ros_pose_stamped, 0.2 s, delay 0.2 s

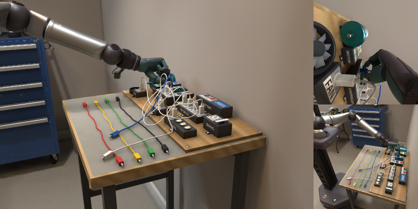R 723 139 879, 45 -62 -64, 88 42 22, 0, tips 9 41 122, 18 60 126, 7 45 63, -11 43 56, -22 42 51. Base. Camera 265 -842 1190, 36 87 -34, 92 -39 -2
pose: {position: {x: 0.7225, y: 0.1391, z: 0.8791}, orientation: {x: 0.520, y: 0.741, z: -0.138, w: 0.403}}
gripper: {position: 0.0000}
thumb: {thumb_x: 0.0089, thumb_y: 0.0414, thumb_z: 0.1225}
index: {index_x: 0.0178, index_y: 0.0605, index_z: 0.1265}
middle: {middle_x: 0.0065, middle_y: 0.0450, middle_z: 0.0625}
ring: {ring_x: -0.0106, ring_y: 0.0431, ring_z: 0.0560}
little: {little_x: -0.0219, little_y: 0.0416, little_z: 0.0510}
base: {forward: 0.0000, left: 0.0000, turn_left: 0.000}

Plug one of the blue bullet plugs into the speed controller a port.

pose: {position: {x: 0.7233, y: 0.1366, z: 0.8772}, orientation: {x: 0.487, y: 0.768, z: -0.217, w: 0.355}}
thumb: {thumb_x: 0.0169, thumb_y: 0.0604, thumb_z: 0.1146}
index: {index_x: 0.0200, index_y: 0.0336, index_z: 0.1145}
middle: {middle_x: 0.0065, middle_y: 0.0445, middle_z: 0.0632}
ring: {ring_x: -0.0104, ring_y: 0.0431, ring_z: 0.0556}
little: {little_x: -0.0213, little_y: 0.0414, little_z: 0.0512}
base: {forward: -0.0001, left: 0.0000, turn_left: 0.000}
